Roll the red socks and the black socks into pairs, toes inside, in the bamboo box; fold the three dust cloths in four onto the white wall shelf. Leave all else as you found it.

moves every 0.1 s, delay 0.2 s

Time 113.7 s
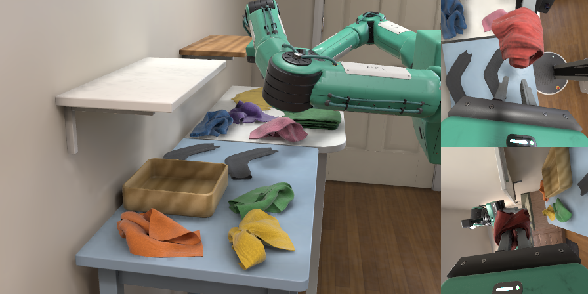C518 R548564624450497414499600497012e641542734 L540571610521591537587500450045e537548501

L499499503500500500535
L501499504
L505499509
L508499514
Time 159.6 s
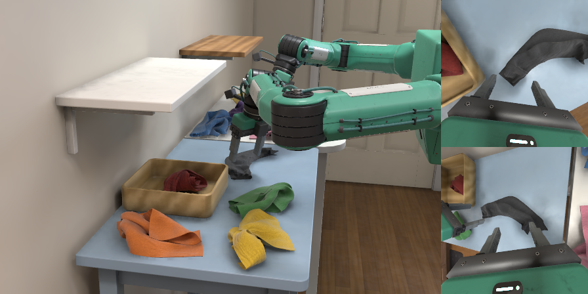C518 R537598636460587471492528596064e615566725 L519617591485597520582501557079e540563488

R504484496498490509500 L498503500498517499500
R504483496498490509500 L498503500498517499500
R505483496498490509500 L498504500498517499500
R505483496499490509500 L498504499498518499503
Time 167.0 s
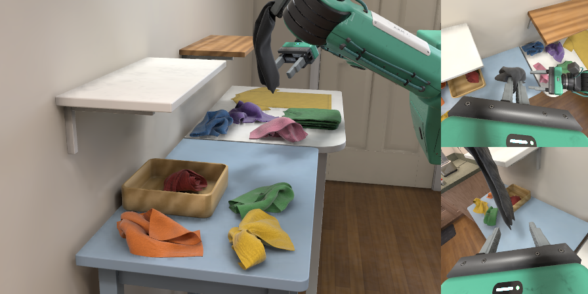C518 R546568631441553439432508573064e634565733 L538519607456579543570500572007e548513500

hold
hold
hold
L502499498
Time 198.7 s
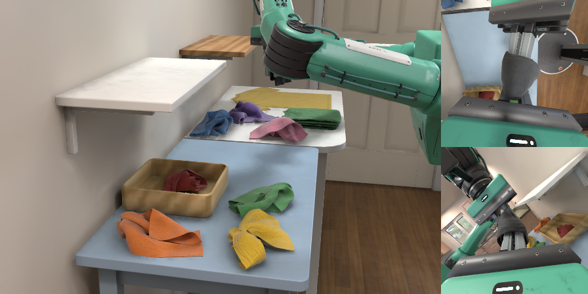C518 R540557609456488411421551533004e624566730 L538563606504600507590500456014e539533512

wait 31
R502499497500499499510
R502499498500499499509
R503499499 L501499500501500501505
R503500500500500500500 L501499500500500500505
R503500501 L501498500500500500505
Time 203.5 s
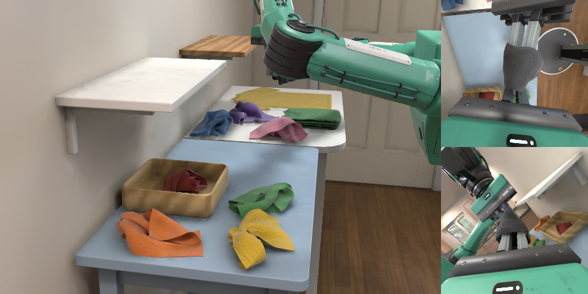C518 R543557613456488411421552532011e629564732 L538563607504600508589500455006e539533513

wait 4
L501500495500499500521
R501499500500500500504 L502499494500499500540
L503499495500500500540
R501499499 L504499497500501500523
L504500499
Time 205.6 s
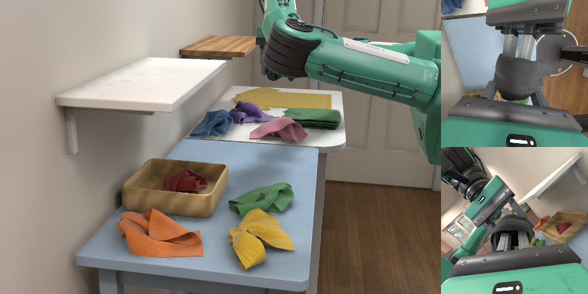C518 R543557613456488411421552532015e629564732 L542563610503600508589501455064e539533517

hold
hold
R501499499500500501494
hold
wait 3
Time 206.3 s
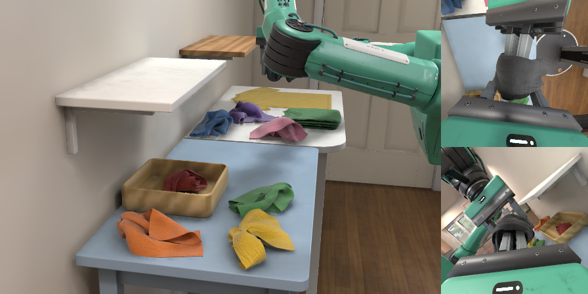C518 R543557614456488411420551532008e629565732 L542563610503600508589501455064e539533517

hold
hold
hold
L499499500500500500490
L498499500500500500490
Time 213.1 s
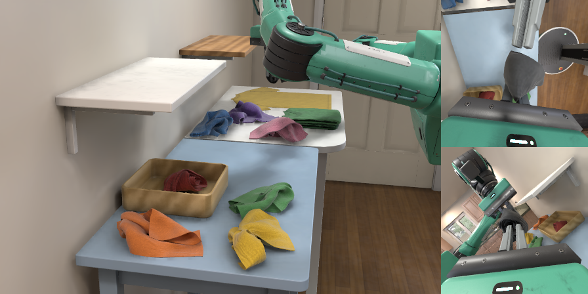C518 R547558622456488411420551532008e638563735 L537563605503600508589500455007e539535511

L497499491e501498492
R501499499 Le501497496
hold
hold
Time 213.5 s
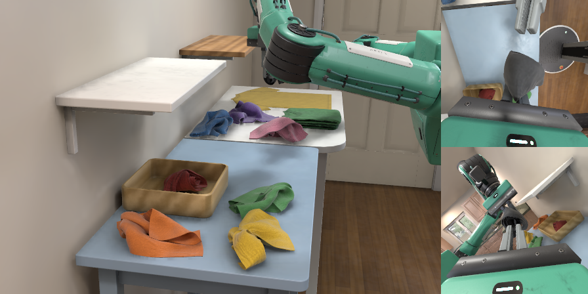C518 R547558622456488411420551532008e639563735 L536563601503600508589500455007e539534508

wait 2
L501499499
L501500497500499501500
L499506488501498504500
L496512478503497508500
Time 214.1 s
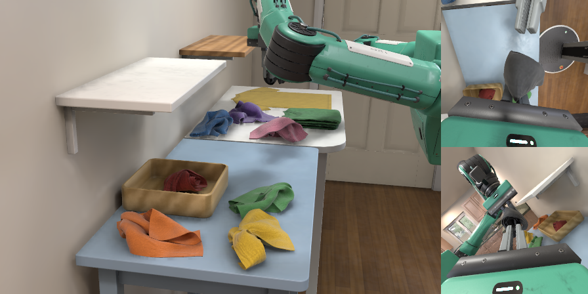C518 R547558622456488411420551532008e639563735 L536563601503600508590501456007e539534508

L494515471504497510500
L494516471503497510500
L494516472502497510500
L493516473503497510500
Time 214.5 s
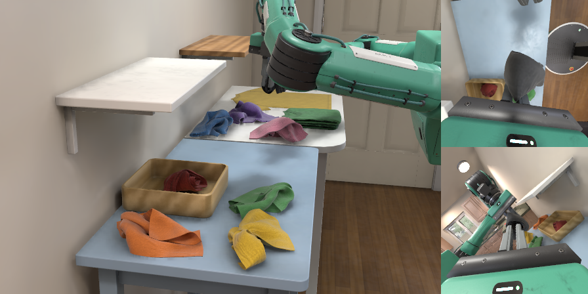C518 R547558622456488411420551532008e639562735 L533571590488599512590516460007e540537495

L493515472503497510500
L492516472503497510500
L492516473503497510500
L492515473503496510500
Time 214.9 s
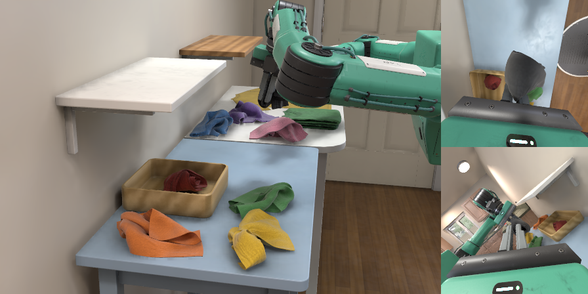C518 R547558622456488411420551532008e639563735 L530578579473595515589531465007e543542481

L490516472503496510500e513510469
L486516471502496511500e514510469
L482517470502496511500e515513471
L479518469502496510500e517515469
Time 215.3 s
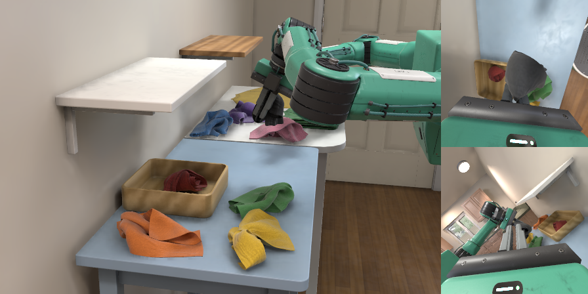C518 R547558622456488411420551532008e639562735 L524585567458589516584546472007e549547468

L475517470502496510500
L472517471502495510500
L471516473502495511500
L470516476502496511500
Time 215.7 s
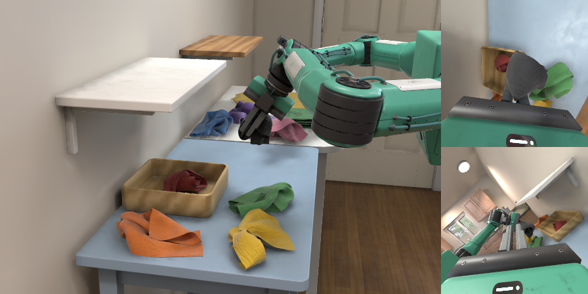C518 R547558622456488411420551532008e639563735 L515592556446583516580556478007e556553456

L470514480503496511500
L471512483502496510500
L472512487501497507500
L471511489500498504500
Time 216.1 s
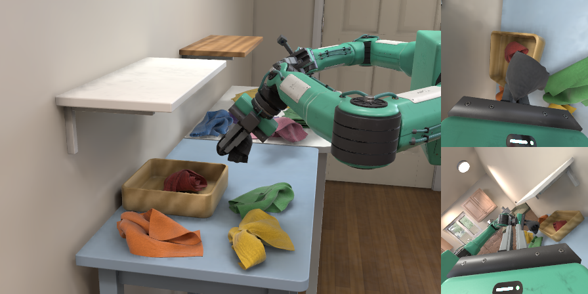C518 R547558622456488411420551532008e639563735 L500599546432572514571569484007e561559449

L470510491499498502500e497502503
L469509492498498502500
L469509494498498502500
L469509495499498502500
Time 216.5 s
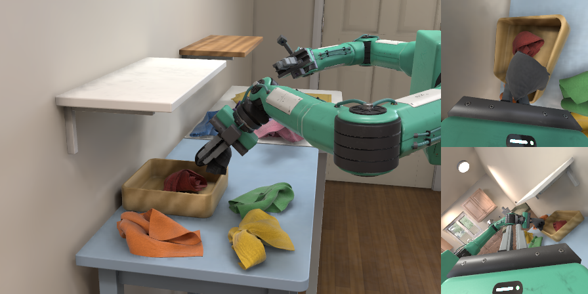C518 R547558622456488411420551532008e639562735 L488603543430571512569571485007e560560450

L470508496499498502500
L472508498499498502500
L475509501499498501500
L476510502498498500500
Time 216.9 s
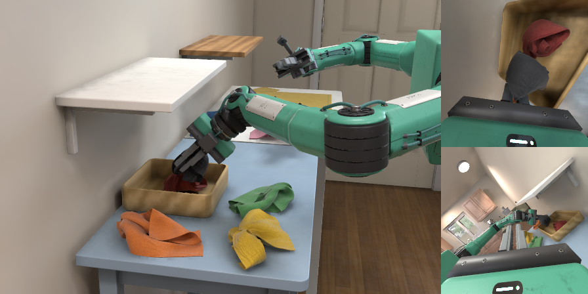C518 R547558622456488411420551532008e639562735 L475607541429569508568572486007e557563454

L476510503498499499500e488500517
L477510503498499499500
L479510502498498499500
L481511503498498499500
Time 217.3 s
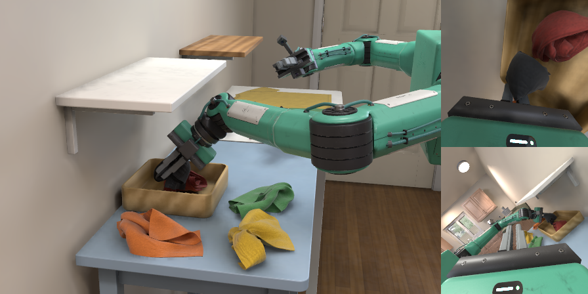C518 R547558622456488411420551532008e639562735 L464612542429571505569570485007e552563461

L485510502498498499500
L489510501
L493511500499499500500
L496511500
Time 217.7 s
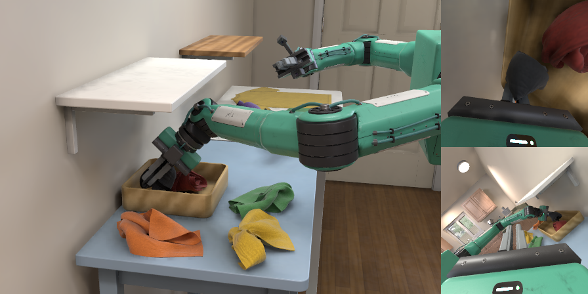C518 R547558622456488411420551532008e639562735 L457617543431572501571568485007e549565467

L498511500500500499500
L499509500
L500505499
L501501499500500500500
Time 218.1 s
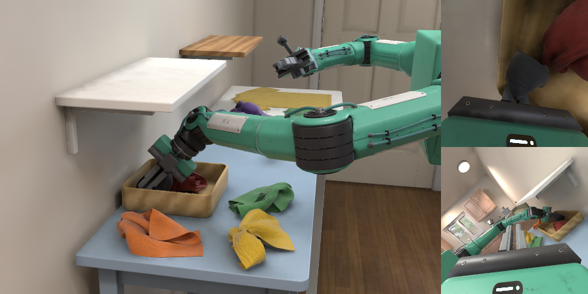C518 R547558622456488411420551532008e639562735 L456622543432573500572567485007e548568469

hold
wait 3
L500498500
L500498501
hold
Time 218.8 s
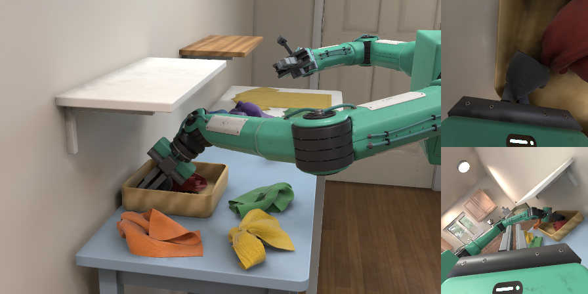C518 R547558622456488411420551532008e639562735 L456623543432573500572567485007e548568469

hold
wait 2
L501502500
L502505500500500501500
L502506499500500502500
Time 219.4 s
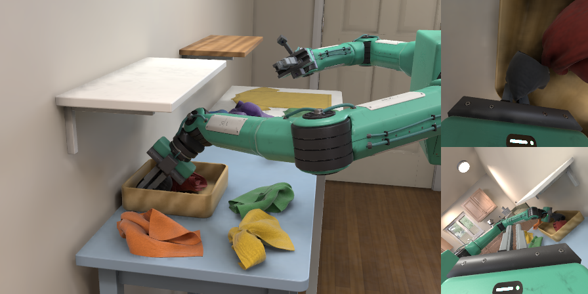C518 R547558622456488411420551532008e639562735 L456623544432573500572567485007e548568470

L502504499
L503503499
L504501499501500501500
L505501498
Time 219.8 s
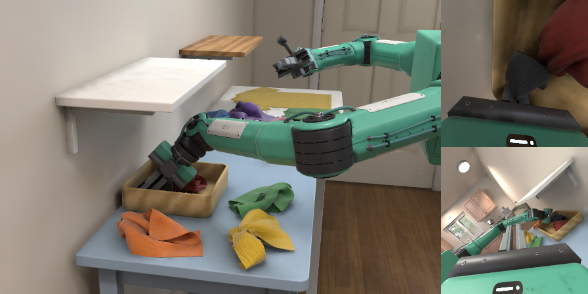C518 R547558622456488411420551532008e639562735 L456625544431572500571568485007e548569469

L506500498
L507500499
L508499499500500501500
L508499498
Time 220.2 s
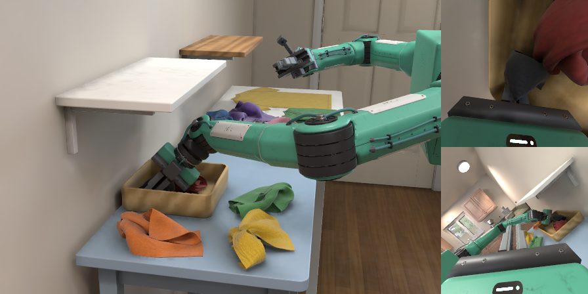C518 R547558622456488411420551532008e639562735 L458626543430572501571569485007e549570467

L509500498
L510500497
L511499497500500501500
hold
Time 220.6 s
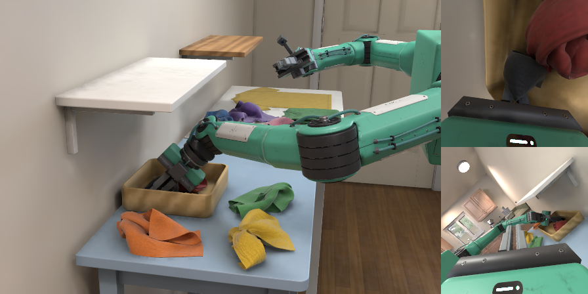C518 R547558622456488411420551532008e639562735 L462626542430571501570569485007e550570465

L503499499
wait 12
L501499500
hold
hold
hold
hold
hold
hold
hold
hold
hold
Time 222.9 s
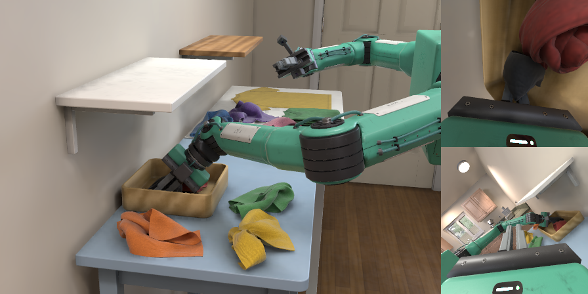C518 R547558622456488411420551532008e639562735 L464626542430571501570570485007e551570464

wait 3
L497496500500499500511
L494494501500499500529e496496506
L494492502e497494504
L497494501
L500492499
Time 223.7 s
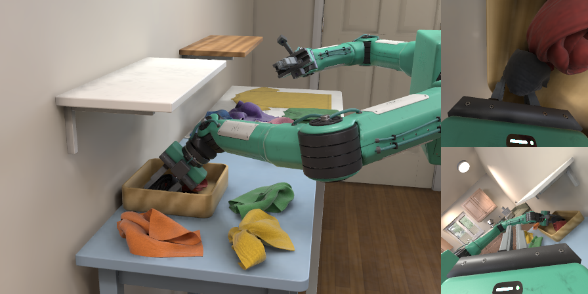C518 R547558622456488411420551532008e639562735 L462624542430571500570570485036e550569465

L504491498
L506490497
L507490497
L509490496
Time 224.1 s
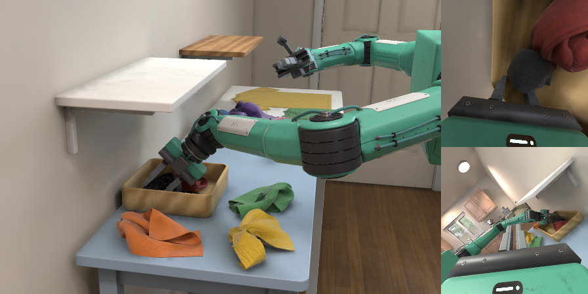C518 R547558622456488411420551532008e639562735 L463620542430571500570570485036e551567464

L509489495501500500503
L508488495501501500500
L507488495502502500500
L507487495502502500500
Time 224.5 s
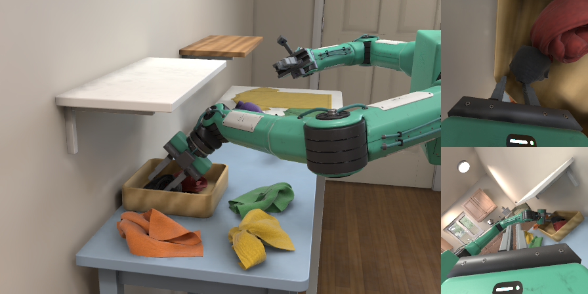C518 R547558622456488411420551532008e639562735 L466617540430571501570570485039e552566461

L507486495502502500500
L508487495502503499500
L509489495502502499500
L513490494502501498503
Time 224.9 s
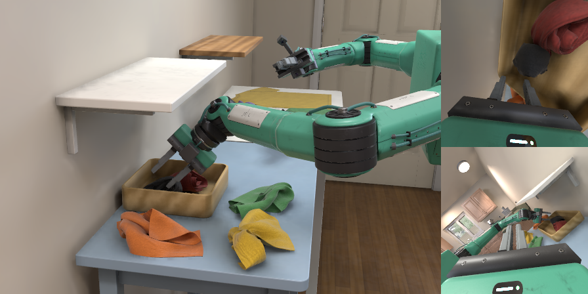C518 R547558622456488411420551532008e639562735 L468612538430571506570570485039e555564456

L517492494502499497500
L521492493501499496500
L525493493501499496500e508494490
L529494493501499496500e509492489
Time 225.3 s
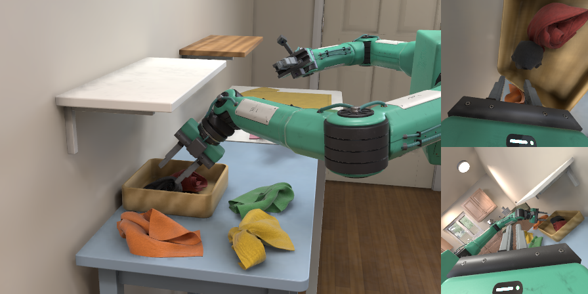C518 R547558622456488411420551532008e639562735 L476608536433574507573567487042e559562452

L532495493501498496504
L536496493501498496500
L536496494501499497500
L523498496501499498500
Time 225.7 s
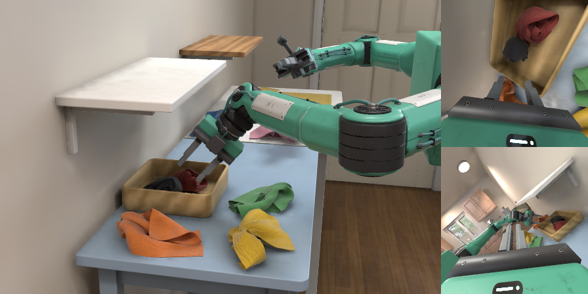C518 R547558622456488411420551532008e639563735 L490606533437578507577563490046e564560446

L508499498
L501500500
hold
L503499500500501500496
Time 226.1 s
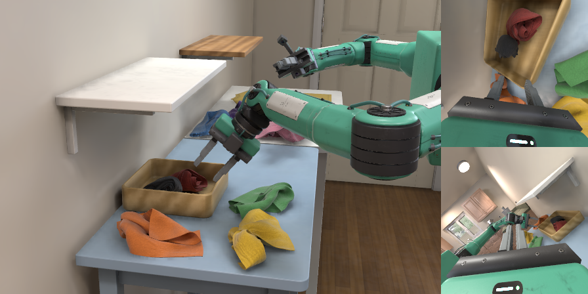C518 R547558622456488411420551532008e639563735 L494606532438578507578562491046e566560444

L515500499500505499500
L527501499500510499497
L532502499500512499500
L531503499499512499497
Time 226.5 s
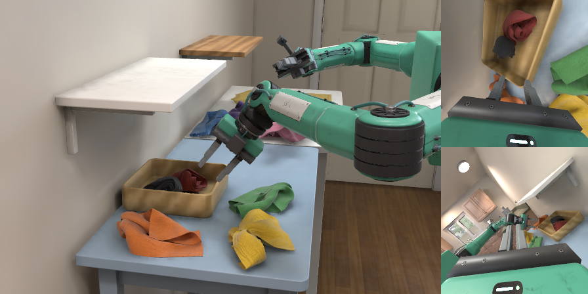C518 R547558622456488411420551532008e639563735 L501606532440579513577561483039e570560440

L528505500499511498500
L524506501500511498500
L520506501500511498500
L519507501500510499497
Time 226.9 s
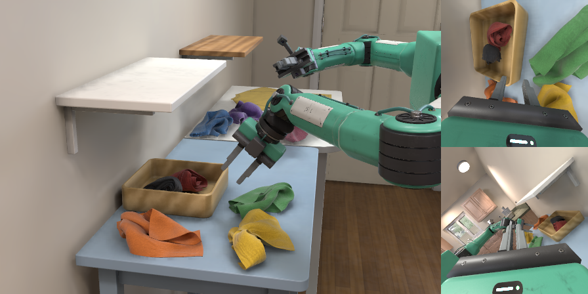C518 R547558622456488411420551532008e639563735 L512609532445580522575560470036e577560435

L517509502500508500500
L515510502499508500500e506498495
L514512503499508499500
L512513504500508499497
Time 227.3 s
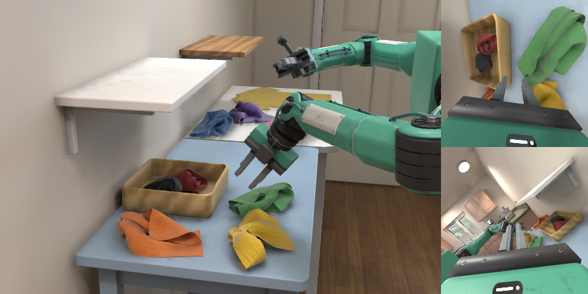C518 R547558622456488411420551532008e639563735 L518612533448581527571559462033e581561432

L511515505500508499500
L508514505500508500500
L505509503500505500500
hold
